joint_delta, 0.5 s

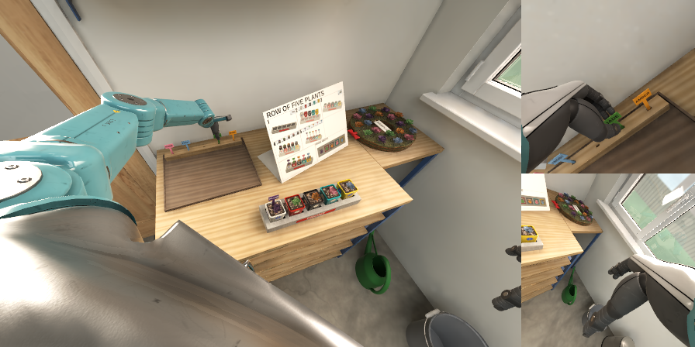R joints 25 50 -16 144 35 -113 61, 370 -291 293, 0 0 -100, 95 -31 0, 96, tips 15 -12 123, 21 106 124, 4 106 125. L joints 68 50 -100 44 62 -33 73, 559 570 85, 9 -8 -99, -64 -77 0, 20, tips 15 -29 124, 21 -64 126, 4 -64 125. Torso joints 465. Base. Head 32 52. Camera 91 40 655, 53 33 -78, 53 -85 0

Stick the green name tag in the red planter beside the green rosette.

Rt500500500i500500500 L500500500500497500503490t500496500i500507499m500504500 B500500500
